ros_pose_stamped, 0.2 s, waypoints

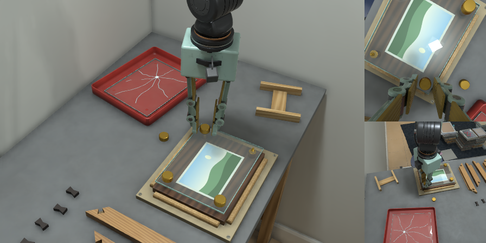R 784 -221 74, 0 0 -100, 93 35 0, 34. Camera 456 507 808, 35 -65 -68, -87 -49 2
pose: {position: {x: 0.7843, y: -0.2212, z: 0.0743}, orientation: {x: -0.568, y: -0.823, z: 0.001, w: 0.000}}
gripper: {position: 0.0344}

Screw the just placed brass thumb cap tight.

pose: {position: {x: 0.7843, y: -0.2213, z: 0.0742}, orientation: {x: -0.412, y: -0.911, z: 0.001, w: 0.000}}
